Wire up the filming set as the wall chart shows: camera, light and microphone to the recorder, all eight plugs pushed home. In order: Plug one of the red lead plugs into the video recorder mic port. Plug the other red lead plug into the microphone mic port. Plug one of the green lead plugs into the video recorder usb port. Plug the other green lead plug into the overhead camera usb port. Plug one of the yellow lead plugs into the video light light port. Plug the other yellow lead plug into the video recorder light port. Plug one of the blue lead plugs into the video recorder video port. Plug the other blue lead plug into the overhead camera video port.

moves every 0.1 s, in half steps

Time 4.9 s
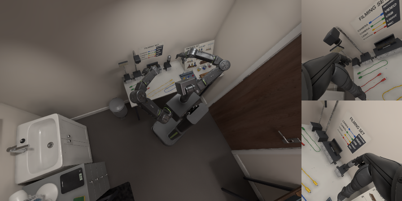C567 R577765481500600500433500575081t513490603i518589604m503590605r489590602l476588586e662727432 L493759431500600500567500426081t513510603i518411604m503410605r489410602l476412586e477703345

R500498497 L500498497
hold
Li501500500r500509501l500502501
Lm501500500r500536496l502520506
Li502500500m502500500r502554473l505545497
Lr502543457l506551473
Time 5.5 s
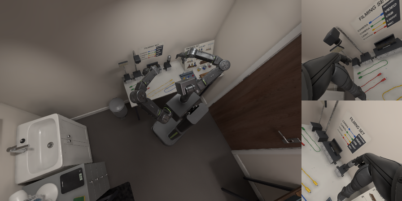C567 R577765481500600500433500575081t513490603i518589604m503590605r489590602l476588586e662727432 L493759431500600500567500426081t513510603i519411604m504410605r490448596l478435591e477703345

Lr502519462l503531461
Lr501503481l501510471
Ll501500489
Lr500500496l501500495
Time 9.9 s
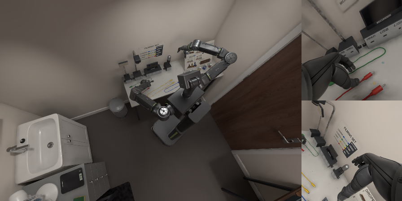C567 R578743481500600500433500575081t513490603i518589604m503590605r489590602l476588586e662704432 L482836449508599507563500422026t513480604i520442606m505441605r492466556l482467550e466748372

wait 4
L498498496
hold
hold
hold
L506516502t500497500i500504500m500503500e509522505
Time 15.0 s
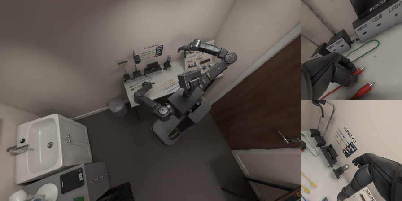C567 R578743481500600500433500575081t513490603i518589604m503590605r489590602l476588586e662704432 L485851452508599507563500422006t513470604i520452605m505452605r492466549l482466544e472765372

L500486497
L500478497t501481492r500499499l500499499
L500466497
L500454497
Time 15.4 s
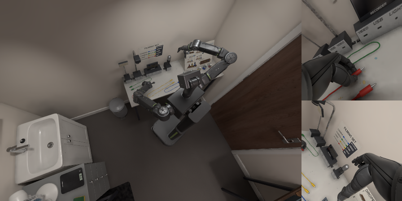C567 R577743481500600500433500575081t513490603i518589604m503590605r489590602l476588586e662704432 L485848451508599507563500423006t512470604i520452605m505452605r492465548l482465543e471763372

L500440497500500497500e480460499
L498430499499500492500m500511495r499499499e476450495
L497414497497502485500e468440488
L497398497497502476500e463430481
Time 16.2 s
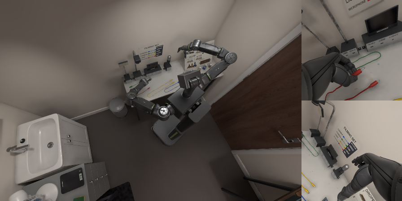C567 R578743481500600500433500575081t513490603i518589604m503590605r489590602l476588586e662704432 L481822442528596504561486422006t512470604i520452605m506452605r491464547l482465543e457746360

L443484352497502476500
L441494345497502482500
L442498344
L445500344498500496500e479484347
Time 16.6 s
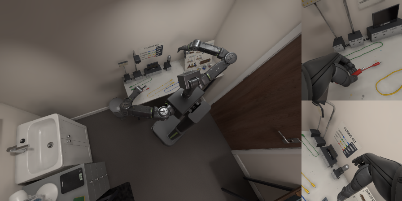C567 R577743481500600500433500575081t513490603i518589604m503590605r489590602l476588586e662705432 L472821417536593504559480421006t512470604i520452605m506452605r491464547l482465543e449742336

L445500347499500504500e492484347
L448500352501500511500e505490351
L454500360500500518500e515494357
L460500372502498523500e525500368
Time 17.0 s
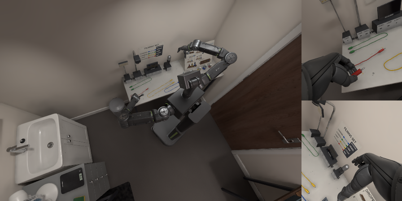C567 R577742481500600500433500575081t513490603i518589604m503590605r489590602l476588586e662704432 L464821394530595505560485421006t512470604i520453605m506452605r491464547l482465543e449740311

L465500385502498528500e530500383
L467500397502498531500
L474500411502498528500
L478500425502498525500t503481493i498508497m498512494
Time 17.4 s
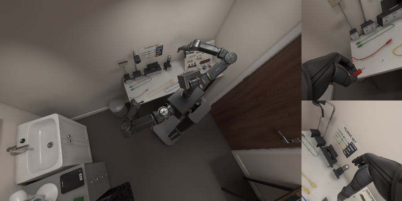C567 R577742481500600500433500575081t513490603i518589604m503590605r489590602l476588586e662704432 L458821378514599506563496422006t512470604i520453605m506452605r491464547l482465543e454741293

L483500443500498518500
L490500465
hold
hold
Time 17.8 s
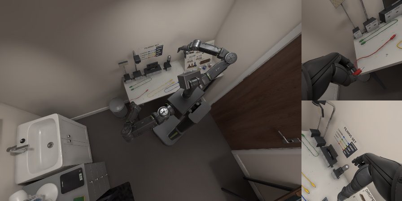C567 R577742481500600500433500575081t513490603i518589604m503590605r489590602l476588586e662704433 L456821373508599506563500422006t513471604i520452605m503453605r491464547l482465543e458741286

hold
hold
hold
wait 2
Lt501481492i498510496m501510495
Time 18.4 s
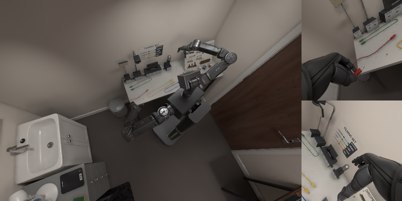C567 R577742481500600500433500575081t513490603i518589604m503590605r489590602l476588586e662704432 L456821373508599506563500423005t513471604i520452605m503453605r491464547l482465543e458741286

L503500500
hold
hold
hold
hold
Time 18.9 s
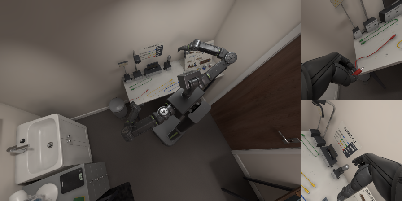C567 R577743481500600500433500575081t513490603i518589604m503590605r489590602l476588586e662704432 L457821373508599506563500423005t513471604i519452605m504453605r491464547l482465543e458741286

L501498498502500501500 B500498496
Lt500481492i499509496 B500496488
B499493480
L503498500 B499489472
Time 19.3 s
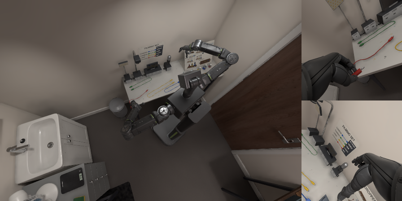C567 R583742481500600500436500577081t513490603i518589604m503590605r489590602l476588586e666704430 L459821377508599507561500420005t512471604i520452605m504453605r491464547l482465543e457741291

B499486465
B499484457
B498482450
B498479444
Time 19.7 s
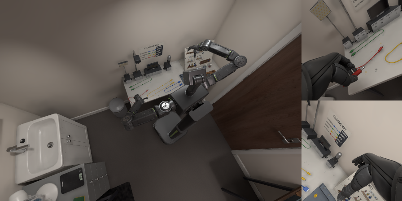C567 R606743484500600500446500584081t513490603i518589604m503590605r489590602l476588586e682704422 L469821396509599505550500413005t512471604i520453604m504453605r491464547l482465543e457741310

B497477438
B497475432
B497473428
B497472425
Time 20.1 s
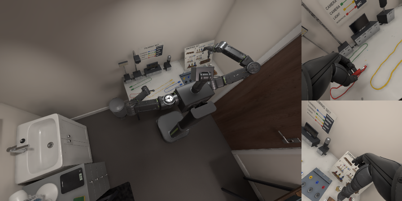C567 R642742481500600500464500593081t513490603i518589604m503590605r489590602l476588586e704704405 L491821423510599504531500405005t512471604i520453604m504453605r491464547l482465543e461741341

B496471422
B496470420
B496469418
B496469418
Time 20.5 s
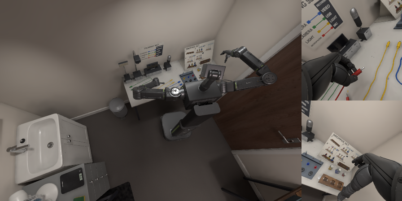C567 R685742467500600500488500599081t513490603i518589604m503590605r489590602l476588586e726704379 L524821448510599501507500400005t512471604i520453604m504453605r491464547l482465543e475741376

B496470419
B496470420
B497471422
B497472425
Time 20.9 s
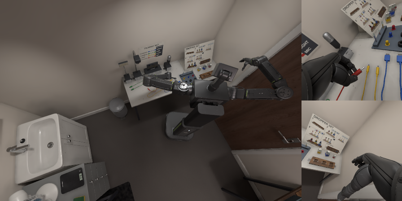C567 R718743447500600500510500600081t513490603i518589604m503590605r489590602l476588586e741704348 L557821463510599499486500401005t512471604i520453604m504453605r491464547l482465543e497741406

B497474428
B497475433
B497477439
B498479444
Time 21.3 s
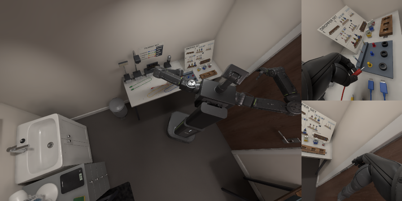C567 R747743421500600500531500595081t513490603i518589604m503590605r489590602l476588586e747704320 L592821470509599497465500406005t512471604i520453604m504453605r491464547l482465543e520741427

B498482450
B498484458
B499487466
B500490473
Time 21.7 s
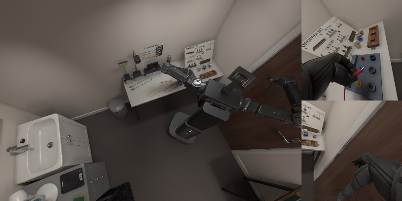C567 R763743398500600500545500589081t513490603i518589604m503590605r489590602l476588586e748704302 L618821471509600495451500413005t512471604i520453604m504453605r491464547l482465543e537741438

B499493481
B499496489
hold
hold
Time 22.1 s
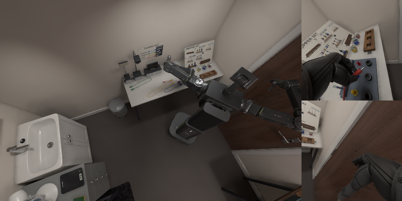C567 R767743392500600500549500587081t513490603i518589604m503590605r489590602l476588586e748704296 L625821470509600495448500415005t512471604i520453604m504453605r491464547l482465543e543741441

hold
hold
hold
hold
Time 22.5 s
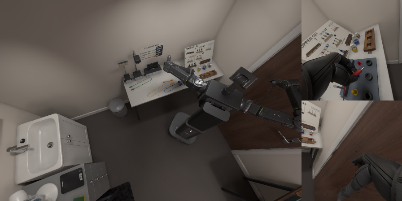C567 R766743392500600500549500587081t513490603i518589604m503590605r489590602l476588586e748704297 L624821471509599495448500415005t512471604i520453604m504453605r491464547l482465543e543741441

L486498498499488502500
L470498501496476502500
L452498501495462503500
L441498501493452502500
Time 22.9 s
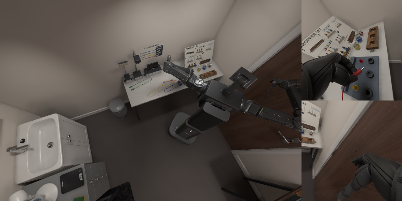C567 R766743392500600500548500587081t513490603i518589604m503590605r489590602l476588586e748704297 L620821471509599494457498410005t512471604i520453604m504453605r491464547l482465543e541741439

L431498501492442503500
L422498501492434503500
L416500502490428505500
L412500501490426505500
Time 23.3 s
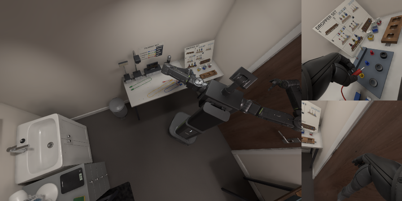C567 R766742392500600500548500587081t513490603i518589604m503590605r489590602l476588586e748704297 L610821471509599493485494401005t512471604i520453604m504453605r491464547l482465543e537741434

L412498501490426505500
L411498502490426505500
L411498502490426502500
L409500501489426501500
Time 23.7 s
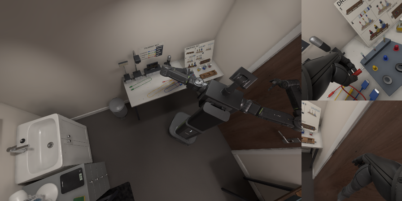C567 R766743392500600500548500587081t513490603i518589604m503590605r489590602l476588586e748704297 L595821471511599491531488406005t512471604i520453604m504453605r491464547l482465543e534740429

L409500501489426498500
L409500501489426498500t500481492i498508497m500511494
L411498499490426496500
L411498502490426496500
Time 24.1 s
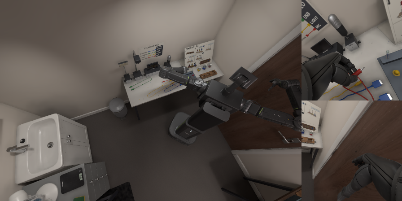C567 R766742392500600500548500587081t513490603i518589604m503590605r489590602l476588586e748704297 L580821472517598491566482427005t511471604i520453605m504453605r491464547l482465543e531739423

L411500499490426496500
L412500501491426495500
L411500499492426493500
L411498499494426492500e487488475
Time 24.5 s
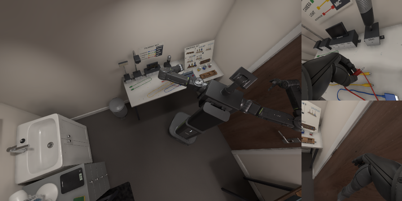C567 R766742392500600500548500587081t513490603i518589604m503590605r489590602l476588586e748704297 L566821472524597494589476461005t511471604i519453605m504453605r491464547l482465543e529738418

L411498499495426490500e490484478
Re498498499 L412498498496426489500e493478483
L415500500498430490500
L421500500497432492500
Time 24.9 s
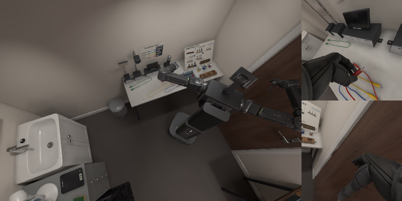C567 R766742392500600500548500587081t513490603i518589604m503590605r489590602l476588586e748704297 L552821472530595503595470500005t511471604i519453605m504453605r491464547l482465543e527735415

L426506500497438492500
L435516499498446493500
L454538498498462496500
L473558498498478499500
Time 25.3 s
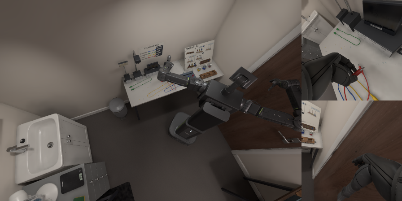C567 R766742392500600500548500587081t513490603i518589604m503590605r489590602l476588586e748704297 L542823473532594511589466530005t511471604i519453605m504453605r491464547l482465543e527735414

L489566498
L496562499
L498542499
hold
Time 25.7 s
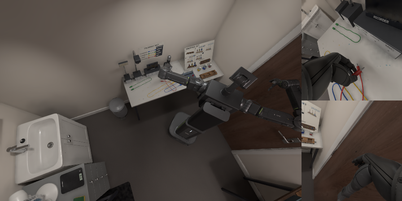C567 R766742392500600500548500587081t513490603i518589604m503590605r489590602l476588586e748704297 L540833473532594512588466534005t511471604i519453605m504453605r491464547l482465543e529736420

L500508497
hold
hold
hold
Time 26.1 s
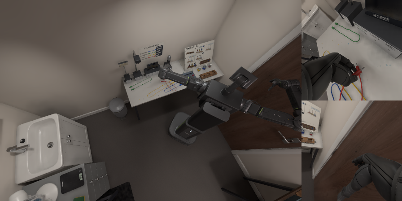C567 R766742392500600500548500587081t513490603i518589604m503590605r489590602l476588586e748704297 L540834473532594512588466534005t511471604i519453605m504453605r491464547l482465543e529737421

hold
hold
L501498498
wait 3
L494510519507502501500
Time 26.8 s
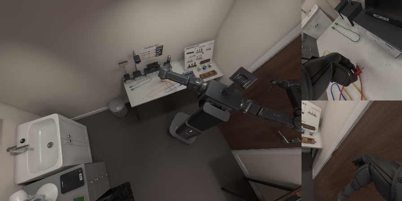C567 R766742392500600500549500587081t513490603i518589604m503590605r489590602l476588586e748704297 L540834473532594512588466534005t511471604i519453605m504453605r491464547l482465543e530737421

L487522539511504502500
L480532557515506505500
L478536565516508506500
L476530564513506506500
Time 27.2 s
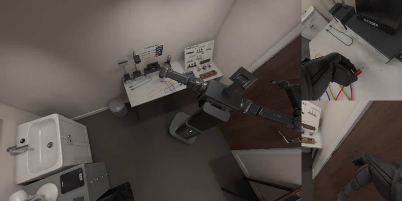C567 R766742392500600500548500587081t513490603i518589604m503590605r489590602l476588586e748704297 L537840482530594518590466528005t511471604i519453605m504453605r491464547l482465543e532739426

L477522560510504504500
L480514551
L485510542
L491504526
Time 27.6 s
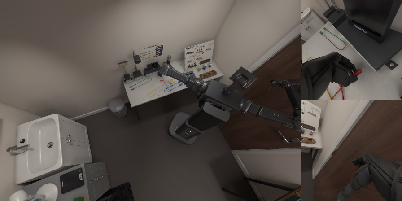C567 R766742392500600500548500587081t513490603i518589604m503590605r489590602l476588586e748704297 L534842490530593520590466526005t511471604i519453605m504453605r491464547l482465543e536742432

hold
L499500504
hold
hold
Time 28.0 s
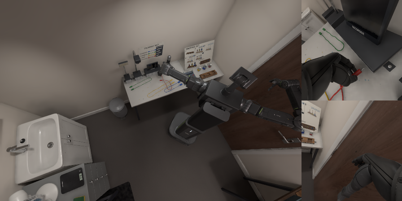C567 R766742392500600500549500587081t513490603i518589604m503590605r489590602l476588586e748704297 L534843491530593521590466526005t511471604i519453605m504453605r491464547l482465543e537742434

hold
hold
hold
hold
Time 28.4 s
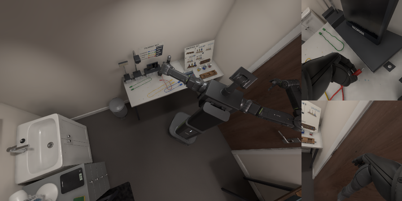C567 R766742392500600500549500587081t513490603i518589604m503590605r489590602l476588586e748704297 L534843492529593521590466526005t511471604i519453605m504453605r491464547l482465543e537742434

hold
L498498499500498500500
L497498500497494500500
L496498502497492500500
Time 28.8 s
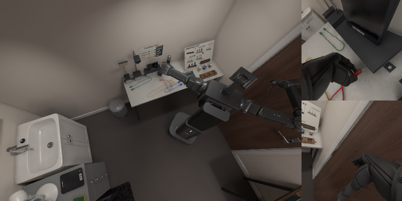C567 R766742392500600500549500587081t513490603i518589604m503590605r489590602l476588586e748704297 L533843492529593520590466528005t511471604i519453605m504453605r491464547l482465543e537742434

L496498502496490499500
L496498502
L497498503
L497498503500498500500
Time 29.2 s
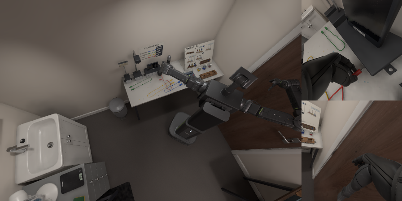C567 R766742392500600500548500587081t513490603i518589604m503590605r489590602l476588586e748704297 L533843492529594520589466532005t511471604i519453605m504453605r491464547l482465543e538743435

L497498503
L497498503
L499498504502498501500
L499498504
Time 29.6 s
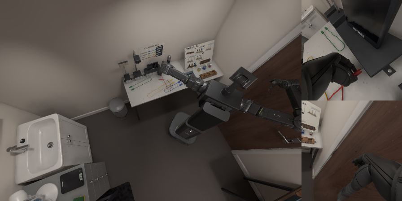C567 R766742392500600500548500587081t513490603i518589604m503590605r489590602l476588586e748704297 L533843493528594521588466532005t511471604i519453605m504453605r491464547l482465543e539743436

L499498504
L497498503
hold
L499500502
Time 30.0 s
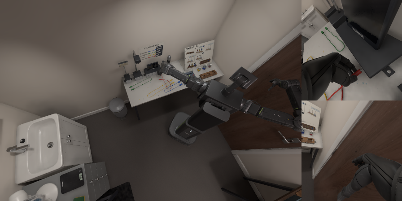C567 R766742392500600500548500587081t513490603i518589604m503590605r489590602l476588586e748704297 L532843494528594521588466532005t511471604i519453605m504453605r491464547l482465543e539743436

Lt502481492m500512493
hold
hold
hold
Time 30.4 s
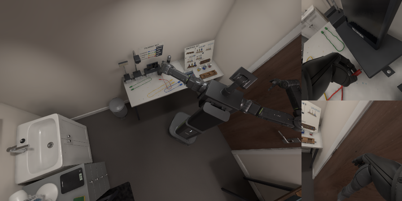C567 R766742392500600500548500587081t513490603i518589604m503590605r489590602l476588586e748704297 L532843494528594521588466532005t511471604i519453605m504453605r491464547l482465543e539744436

L499500502t502478491m501512493
L499500504t503477489i498509496m501513492
L498500506501498498500t503476489
L498500509m498512493
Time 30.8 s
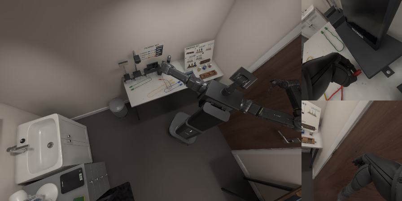C567 R766742392500600500549500587081t513490603i518589604m503590605r489590602l476588586e748704297 L532843494528594521588466533005t510471604i518453604m502453604r491464547l482465543e539744437

L498502509m501513493
L498502509m502514492
L498502509
L498502509
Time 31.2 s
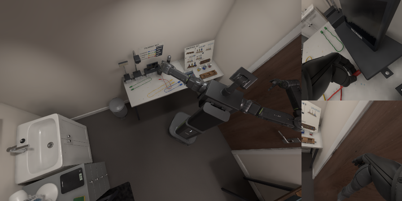C567 R766742392500600500548500587081t513490603i518589604m503590605r489590602l476588586e748704297 L532843495528594521588466533004t509470604i518453604m506454604r491464547l482465543e540744437

L496500510m498511494
L498500511
L497500513t506477490
L497502513t507480492i500507498
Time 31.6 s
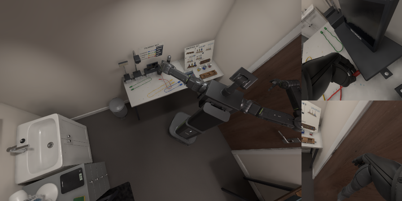C567 R766742392500600500548500587081t513490603i518589604m503590605r489590602l476588586e748704297 L532843496528594521588466533004t508470603i518453604m504453604r491464547l482465543e540745438

L497502513t508483494i500505498m500510495r500500501
L497502513
L497502513t508487496i500503499m500507496l501501501
Lt508493498i501500500m500504498r500501502l501501502
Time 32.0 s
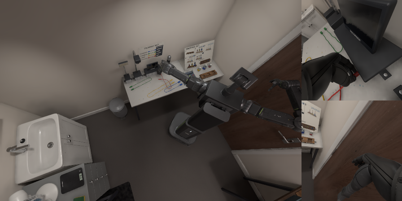C567 R766742391500600500548500587081t513490603i518589604m503590605r489590602l476588586e748704297 L531842497528594521588466533003t508469603i519454604m505454604r491464548l482465543e541745438

Lt507496500i501499501m500503499r500501503l501501503
hold
Lr500500502l500501502
L500506506500498500500t506496499i499501500
Li499502499
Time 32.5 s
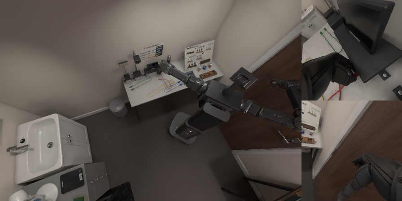C567 R766742391500600500549500587081t513490603i518589604m503590605r489590602l476588586e748704297 L531842497528594521588466533003t510469604i519453605m505454604r491465551l482467546e541745439

Ll500500501
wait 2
L502506501500502500500t503498500i501500500m500501500
L503506500500504500500t500499500i500500501m500500501
Lt500501500i500499500m500499500
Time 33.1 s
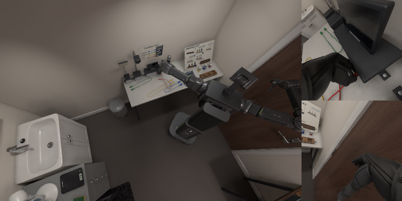C567 R766742392500600500549500587081t513490603i518589604m503590605r489590602l476588586e748704297 L531842497528594521588466533004t510470604i519453605m505454604r491465551l482467547e541745438

Lt500502500i499498500m500498500
L504506498498500499500t501503500i500497500m500497500
L505506494498496499500t501503500i500497500m500496500
L508506491t502506500i500494500m500492500r500500501l500500501
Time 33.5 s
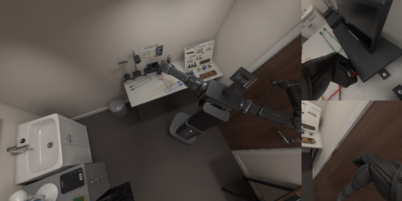C567 R766742392500600500549500587081t513490603i518589604m503590605r489590602l476588586e748704297 L531843497529594521588466533011t510473604i519450605m505450604r491465551l482467547e541745439

L508504488498494499500t502506500i501494500m500492500r500500502
L508502488t502503501m500495501l500500501
L506502487498494499500r500500502l500500501
hold
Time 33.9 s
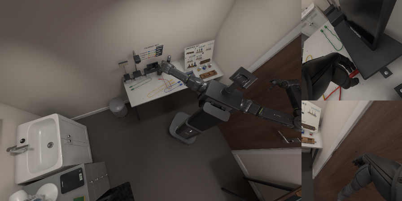C567 R766742392500600500549500587081t513490603i518589604m503590605r489590602l476588586e748704297 L533844496529594521587466536022t512478604i520444605m505443605r491465553l481467548e541745438

Lm501501500l501500501
Lr500501501
hold
Ll500501501
hold
L500496497t500494500i500504500m500505500
L498494496
